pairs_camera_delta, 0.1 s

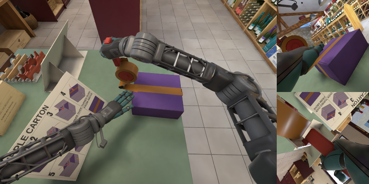R -118 -215 529, -28 -73 63, -85 49 20, 0, tips 32 78 87, 20 103 122, 4 47 81, -8 20 67. L -83 100 616, 24 20 95, -55 83 -3, 30, tips 56 -104 75, 27 -144 97, 4 -153 103, -18 -145 97. Base. Head -25 58. Camera 708, 0 -53 -85

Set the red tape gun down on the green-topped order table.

R: position x=+17 y=+5 z=+6 rotation rx=+0.4 ry=-6.7 rz=+4.2 thumb thumb_x=-1 thumb_y=+13 thumb_z=-19 index index_x=+0 index_y=-1 index_z=+0 middle middle_x=+0 middle_y=+2 middle_z=-4 ring ring_x=+0 ring_y=+0 ring_z=-3 | L: position x=-34 y=-6 z=-16 rotation rx=+2.8 ry=+3.9 rz=+2.5 grip=-1 thumb thumb_x=+0 thumb_y=+0 thumb_z=+1 index index_x=+0 index_y=-1 index_z=-2 middle middle_x=+0 middle_y=+0 middle_z=-1 ring ring_x=+0 ring_y=+0 ring_z=-1 | base forward=+0 left=+0 turn_left=+0.0
